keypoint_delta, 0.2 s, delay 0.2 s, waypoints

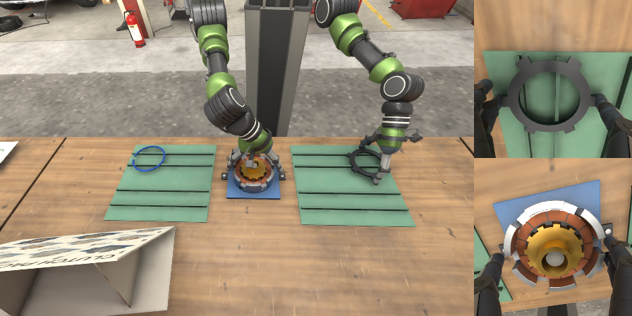R 30 541 395, 0 100 2, -99 0 15, 126, tips 0 -78 144, 12 76 145, -12 77 145. L 399 570 422, 0 100 0, -12 0 -99, 126, tips 0 66 147, 12 -85 140, -12 -73 145. Base. Camera 588, -3 78 62, 100 4 0

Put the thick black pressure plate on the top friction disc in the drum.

R500494500t500504501i500497501m500497501 L498496501501499508499501488t500481503i500496498m500529505 B500500500
